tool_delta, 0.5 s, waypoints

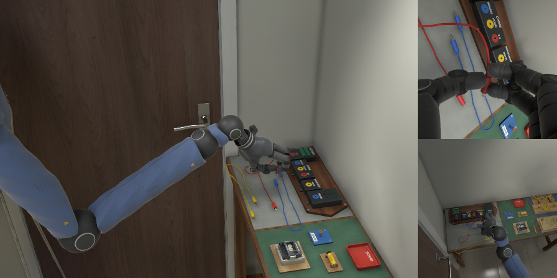R 188 975 1327, 59 77 25, 80 -53 -28, 0, tips 0 -13 158, 15 10 160, -15 10 160. Base. Camera 1092, -2 54 84, 100 4 0

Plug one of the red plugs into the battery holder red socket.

R579503528467533539499t500520487i500483490m500482490
